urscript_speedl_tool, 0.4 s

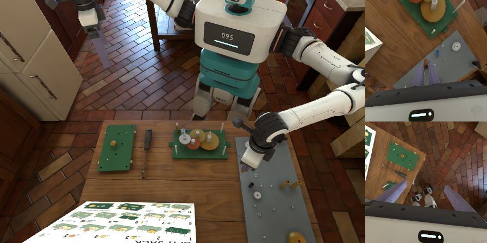R -302 455 625, 0 100 0, -30 0 95, 128. L 208 683 266, 0 100 0, 58 0 81, 14. Base. Camera 812, -3 83 56, 100 3 0

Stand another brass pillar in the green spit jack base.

speedl(in_tool([0.000, 0.000, 0.000, 0.00, 0.00, 0.00]), a=5) # right
rq_move(0) # right
speedl(in_tool([0.234, -0.061, -0.044, 0.00, 0.00, 0.00]), a=5) # left
rq_move(255) # left
set_base([0.000, 0.000, 0.000])
